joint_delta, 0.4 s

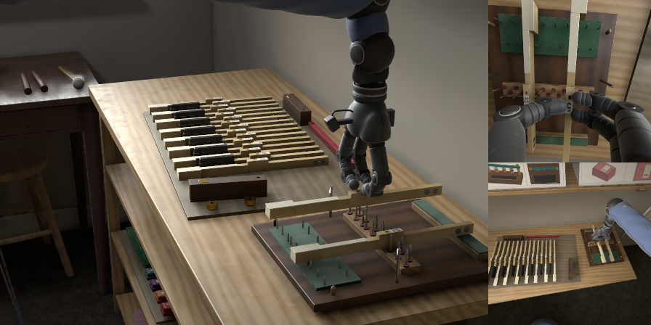R joints 110 54 -126 72 -75 17 17, 834 -654 104, -1 0 -100, 1 100 0, 6, tips 0 -15 159, 15 13 160, -15 13 160. Torso joints 678. Base. Camera 173 -1884 714, 30 88 -37, 94 -33 -1

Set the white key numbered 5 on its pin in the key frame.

R499496499509508473514494t500508496i500494497m500494497 B500500500
